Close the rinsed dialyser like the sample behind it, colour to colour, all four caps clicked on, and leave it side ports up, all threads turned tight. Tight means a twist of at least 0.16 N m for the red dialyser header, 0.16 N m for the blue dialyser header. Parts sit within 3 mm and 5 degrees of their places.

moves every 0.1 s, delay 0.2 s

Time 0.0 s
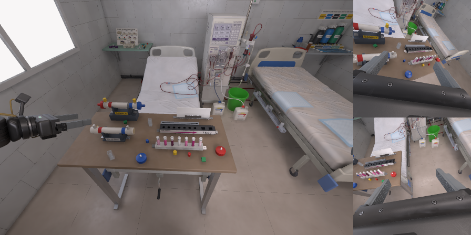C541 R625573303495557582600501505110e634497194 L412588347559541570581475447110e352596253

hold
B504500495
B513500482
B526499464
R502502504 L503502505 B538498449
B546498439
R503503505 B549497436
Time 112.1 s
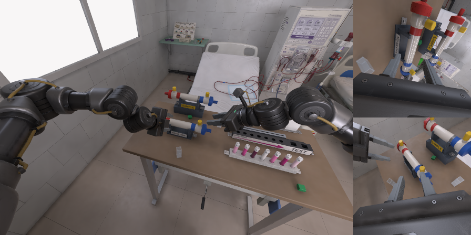C541 R536599357440559554564496577037e630575294 L491613367541565563520426564054e401556330

hold
hold
hold
L500500499
hold
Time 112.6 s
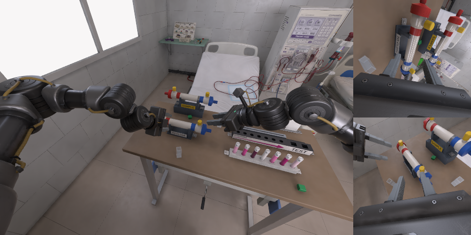C541 R536598357440559553564496577037e630574294 L491611366541566563520426564054e401554330

hold
hold
hold
hold
hold
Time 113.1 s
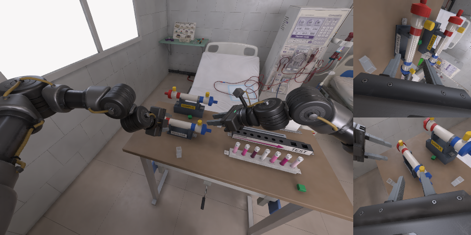C541 R536598357440559553564496577037e630575294 L491611366541566563520426564054e401554330

hold
hold
hold
hold
hold
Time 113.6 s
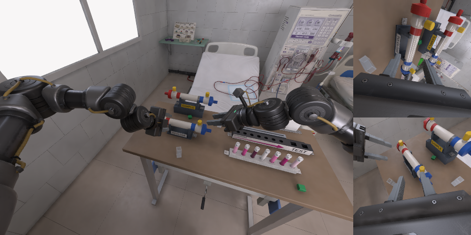C541 R536598357440559553564496577037e630575294 L491611366541566563520426564054e401554330

done
